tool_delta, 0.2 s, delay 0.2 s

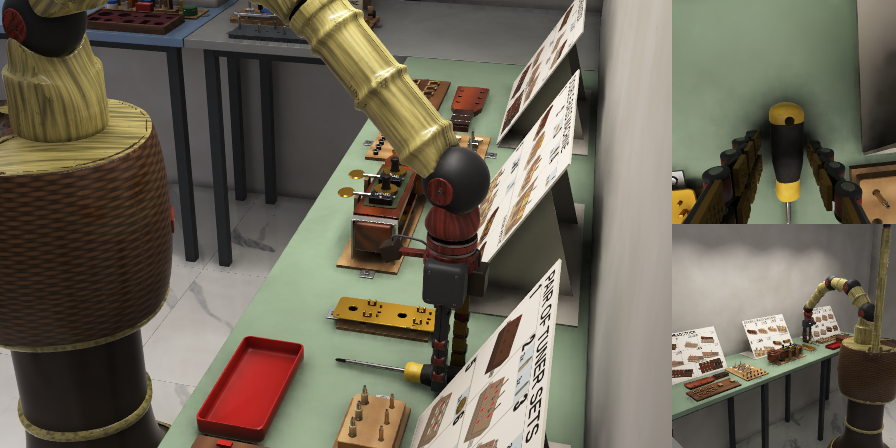R 144 748 999, 0 100 0, -33 0 -94, 46. Camera 779, 0 47 88, 100 0 0

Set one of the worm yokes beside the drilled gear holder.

R500499489
